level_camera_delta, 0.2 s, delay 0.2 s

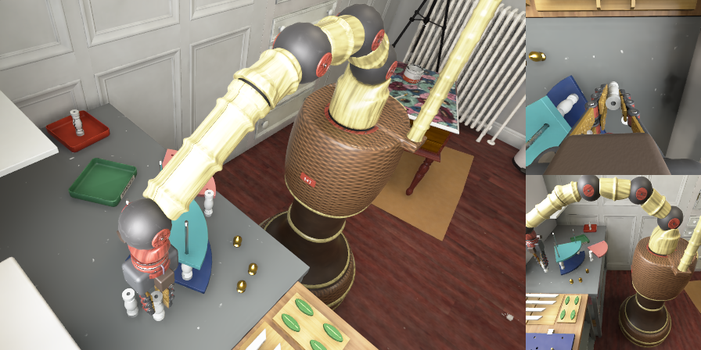R -123 767 359, 0 100 0, -64 0 -77, 22. Base. Camera 1628, 10 70 71, 99 -14 0

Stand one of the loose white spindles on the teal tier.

R510402521500500500478 B500500500
